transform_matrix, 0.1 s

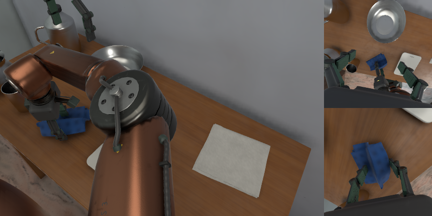R 438 355 30, 15 15 -98, -69 -69 -21, 76. L 612 411 268, 0 0 -100, 0 -100 0, 138. Camera 236 -173 664, 54 37 -75, 58 -81 3
right matrix: 0.704 -0.694 0.151 0.438 -0.710 -0.688 0.149 0.355 0.001 -0.213 -0.977 0.030; gripper: 0.076
left matrix: 1.000 0.000 -0.001 0.612 0.000 -1.000 -0.002 0.411 -0.001 0.002 -1.000 0.268; gripper: 0.138

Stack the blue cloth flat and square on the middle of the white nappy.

right matrix: 0.704 -0.694 0.151 0.437 -0.710 -0.688 0.148 0.354 0.001 -0.211 -0.977 0.030; gripper: 0.069
left matrix: 1.000 0.000 -0.001 0.612 0.000 -1.000 -0.001 0.411 -0.001 0.001 -1.000 0.267
